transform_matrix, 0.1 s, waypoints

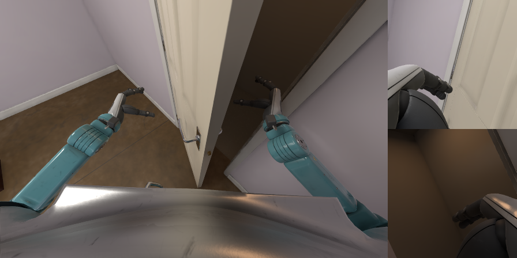R 457 -168 1172, 72 65 -24, 69 -67 29, 96, tips 15 -12 123, 21 106 124, 4 106 125. L 441 203 1113, 54 -70 -46, -84 -48 -25, 96, tips 15 12 123, 21 -106 124, 4 -106 125. Camera 99 3 1483, 53 2 -85, 4 -100 0
right matrix: -0.026 0.689 0.725 0.457 0.376 -0.665 0.645 -0.168 0.926 0.289 -0.242 1.172; gripper: 0.096; thumb: 0.015 -0.012 0.123; index: 0.021 0.106 0.124; middle: 0.004 0.106 0.125
left matrix: 0.047 -0.838 0.543 0.441 -0.523 -0.484 -0.702 0.203 0.851 -0.251 -0.461 1.113; gripper: 0.096; thumb: 0.015 0.012 0.123; index: 0.021 -0.106 0.124; middle: 0.004 -0.106 0.125

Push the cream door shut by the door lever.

right matrix: -0.012 0.731 0.682 0.420 0.526 -0.576 0.626 -0.184 0.850 0.367 -0.377 1.120
left matrix: -0.029 -0.890 0.454 0.436 -0.676 -0.317 -0.665 0.180 0.736 -0.327 -0.592 1.097
